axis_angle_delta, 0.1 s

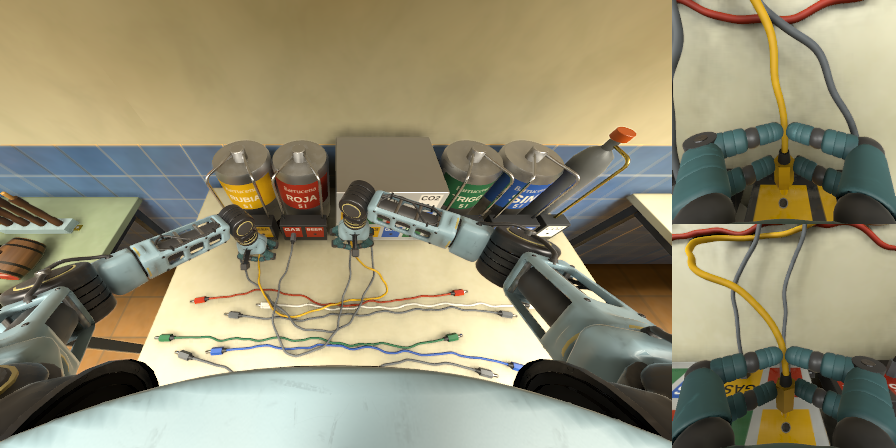R 457 -47 109, 4 0 -100, 0 100 0, 1, tips 19 -8 108, 19 9 108, -19 16 109, -19 -13 106. L 457 253 26, 4 0 -100, 0 100 0, 1, tips 19 9 109, 19 -8 108, -19 -15 108, -19 15 108. Base. Head 0 56. Camera 125 1 716, 56 0 -83, 0 -100 0

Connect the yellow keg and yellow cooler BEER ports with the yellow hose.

right position: 1.1 0.0 0.1; rotation: -0.04 0.06 1.00 1.0; gripper: 0.0; thumb: 0.0 0.5 -0.3; index: 0.0 -0.9 -0.7; middle: 0.0 -1.0 -0.7; ring: 0.0 0.6 -0.4
left position: 1.1 0.0 0.0; gripper: 0.0; thumb: 0.0 -0.6 -0.4; index: 0.0 0.9 -0.6; middle: 0.0 0.9 -0.5; ring: 0.0 -0.9 -0.5
base: 0.0 0.0 0.0
